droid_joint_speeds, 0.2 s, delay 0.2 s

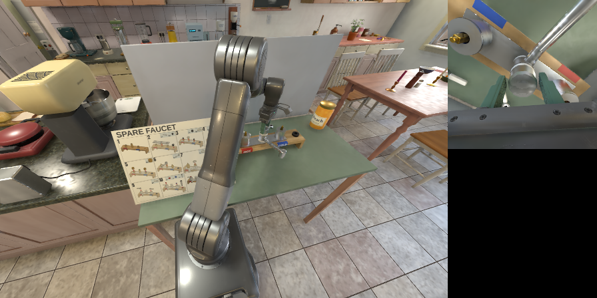R joints 36 41 69 0 70 -77, 480 -386 161, 0 0 -100, -65 76 0, 52. Torso joints 540. Base. Head -14 46. Camera -90 -21 662, 68 -16 -72, -24 -97 0

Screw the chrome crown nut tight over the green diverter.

[0.00, 0.00, 0.00, 0.00, 0.00, 0.06, 0.97, 0.000, 0.000, 0.000, 0.00, 0.00, 0.00]
